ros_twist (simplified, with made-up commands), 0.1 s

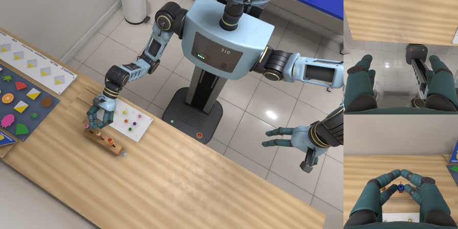R 574 -298 213, 84 -4 -54, -5 -100 0, 0, tips 19 -7 130, 19 7 130, -19 15 131, -19 -15 131. L 405 342 456, 0 0 -100, 0 -100 0, 112, tips 19 66 131, 19 -66 131, -19 -66 131, -19 66 131. Base. Camera 716 68 1078, -36 -12 -93, -47 88 6

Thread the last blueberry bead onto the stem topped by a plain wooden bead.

right_twist: {linear: {x: 0.000, y: -0.001, z: -0.004}, angular: {x: 0.00, y: 0.00, z: 0.00}}
right_gripper: {position: 0.000}
right_thumb: {thumb_x: 0.000, thumb_y: 0.000, thumb_z: 0.000}
right_index: {index_x: 0.000, index_y: 0.000, index_z: 0.000}
right_middle: {middle_x: 0.000, middle_y: 0.000, middle_z: 0.000}
right_ring: {ring_x: 0.000, ring_y: 0.000, ring_z: 0.000}
left_twist: {linear: {x: 0.000, y: 0.000, z: 0.000}, angular: {x: 0.00, y: 0.00, z: 0.00}}
left_gripper: {position: 0.112}
left_thumb: {thumb_x: 0.000, thumb_y: 0.000, thumb_z: 0.000}
left_index: {index_x: 0.000, index_y: 0.000, index_z: 0.000}
left_middle: {middle_x: 0.000, middle_y: 0.000, middle_z: 0.000}
left_ring: {ring_x: 0.000, ring_y: 0.000, ring_z: 0.000}
cmd_vel: {linear: {x: 0.000, y: 0.000}, angular: {z: 0.00}}
